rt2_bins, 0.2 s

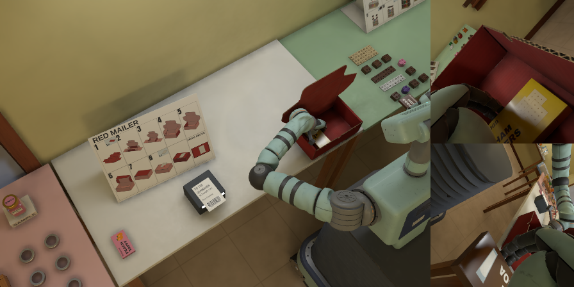R 299 -365 907, 27 0 -96, 0 100 0, 53, tips 13 8 105, 18 73 105, 4 73 106. L 461 -13 797, 0 0 -100, 0 100 0, 53, tips 13 -8 105, 18 -75 106, 3 -74 105. Base. Camera -112 824 2404, 42 -26 -87, -55 -84 -1

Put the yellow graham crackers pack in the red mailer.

0 152 156 128 128 128 128 134 128 128 128 128 128 128 128 128 128 128 128 128 128 128 128 81 128 132 128 128 126 128 128 126 128 128 128 128
